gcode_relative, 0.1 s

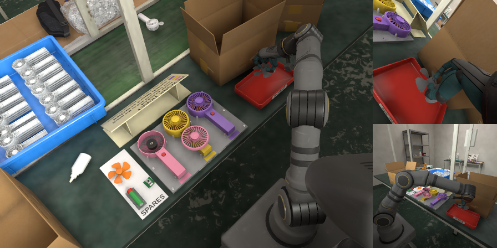R 455 -314 87, 7 2 -100, 97 24 7, 8, tips 16 24 91, 15 52 91, 6 38 52. Base. Camera -3 350 922, 47 -31 -83, -66 -74 -10

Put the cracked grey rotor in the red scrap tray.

G91 G1 X-2.3 Y-12.1 Z-11.3 A0.1 B0.1 C0.5 S0.0
